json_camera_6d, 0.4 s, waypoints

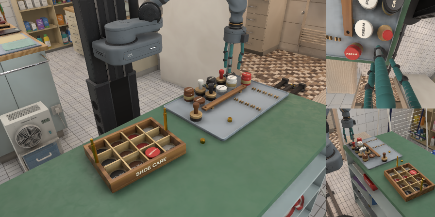R 344 -209 1308, 4 85 53, -100 8 -5, 61. Base. Camera 602, -5 -85 -53
{"arm": {"position": [0.344, -0.209, 1.308], "rotation": [0.085, 0.524, -0.847, -0.996, 0.080, -0.050], "gripper": 0.061}, "base": [0.000, 0.000, 0.000]}

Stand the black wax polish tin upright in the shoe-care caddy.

{"arm": {"position": [0.345, -0.191, 1.317], "rotation": [0.086, 0.526, -0.846, -0.995, 0.088, -0.047], "gripper": 0.061}, "base": [0.000, 0.000, 0.000]}
